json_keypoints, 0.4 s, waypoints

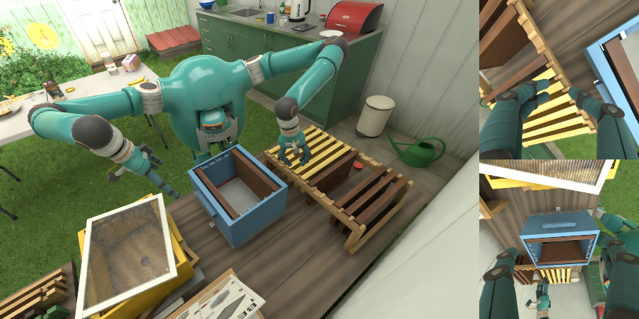R 451 -249 1059, -9 36 -93, -97 -22 1, 126, tips 0 -75 146, 12 74 146, -12 74 146. L 471 202 944, 10 20 -98, -37 -90 -22, 28, tips 0 23 145, 12 -22 146, -12 -22 147. Base. Camera 933 -159 1528, -68 21 -70, 37 93 -8
{"right": {"points": [461.9, -292.5, 1170.8, 522.4, -232.6, 1059.0, 380.0, -265.2, 1059.9], "thumb": [0.0, -74.6, 145.9], "index": [11.5, 74.1, 146.4], "middle": [-11.5, 74.3, 146.2]}, "left": {"points": [459.0, 178.3, 1060.9, 462.0, 179.9, 938.6, 479.7, 223.6, 949.1], "thumb": [0.0, 23.3, 145.1], "index": [11.5, -22.0, 146.4], "middle": [-11.5, -22.3, 146.8]}, "base": [0.0, 0.0, 0.000]}

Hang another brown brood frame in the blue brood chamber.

{"right": {"points": [461.8, -292.2, 1171.0, 522.3, -232.4, 1059.2, 379.9, -265.0, 1060.1], "thumb": [0.0, -74.7, 146.0], "index": [11.5, 74.0, 146.5], "middle": [-11.5, 74.2, 146.2]}, "left": {"points": [532.6, 300.6, 1041.9, 529.5, 296.7, 919.6, 566.4, 327.1, 927.3], "thumb": [0.0, 23.0, 145.0], "index": [11.5, -22.4, 146.5], "middle": [-11.5, -22.2, 146.9]}}
